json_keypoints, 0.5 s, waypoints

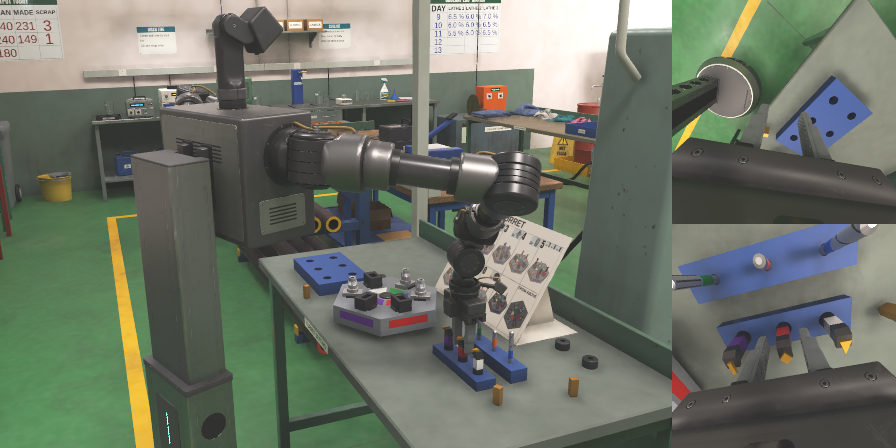R 389 -386 67, 0 -1 -100, -34 -94 1, 40. L 396 401 232, 0 0 -100, 100 9 0, 40. Base. Camera -721 -1260 751, 62 74 -27, 76 -65 -2
{"right": {"points": [388.7, -385.7, 186.9, 398.8, -358.0, 66.8, 378.2, -414.8, 67.1]}, "left": {"points": [395.9, 400.9, 351.9, 426.0, 403.6, 232.0, 366.5, 398.3, 231.8]}, "base": [0.0, 0.0, 0.000]}

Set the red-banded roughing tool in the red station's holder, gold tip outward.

{"right": {"points": [388.6, -386.8, 187.1, 392.2, -376.9, 67.1, 385.2, -396.1, 67.1]}, "left": {"points": [396.0, 400.8, 351.9, 426.0, 403.5, 232.0, 366.5, 398.2, 231.8]}}
